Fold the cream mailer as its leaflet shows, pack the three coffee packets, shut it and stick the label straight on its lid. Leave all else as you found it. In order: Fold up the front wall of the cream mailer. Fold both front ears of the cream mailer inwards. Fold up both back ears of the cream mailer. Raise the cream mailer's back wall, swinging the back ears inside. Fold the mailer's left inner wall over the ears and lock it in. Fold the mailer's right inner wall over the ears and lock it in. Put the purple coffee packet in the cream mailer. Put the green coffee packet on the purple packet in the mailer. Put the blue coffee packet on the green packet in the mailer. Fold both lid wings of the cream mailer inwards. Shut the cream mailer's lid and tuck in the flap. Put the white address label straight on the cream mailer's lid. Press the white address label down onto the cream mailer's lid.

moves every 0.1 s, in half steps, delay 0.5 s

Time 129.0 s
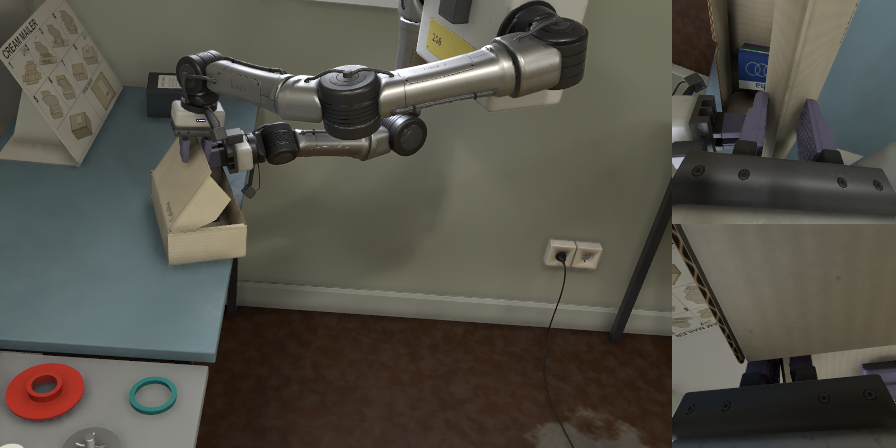C535 R440714609406511469531499405012e555715664 L443700585492600497406491467030e516642543

R501498498497500500500 L501512498
R525496504 L501514498
R557494515500502500500e553502517
R583492525496506499500
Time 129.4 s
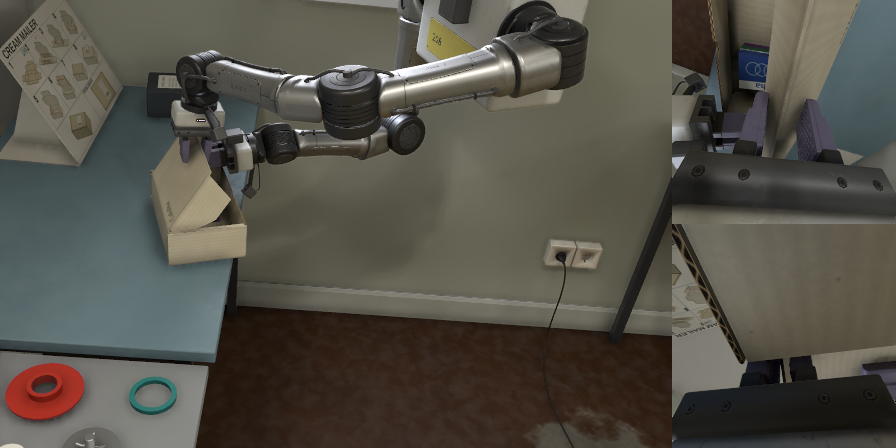C535 R440714609406511469531499405012e554715665 L443700585492600497406491467030e516642544

R590490528487508497518
R573490537477508497500 L504514501498500509500
R547492550470510496500 L509522502493502522500
R517496565465510495500 L513530503491502531500
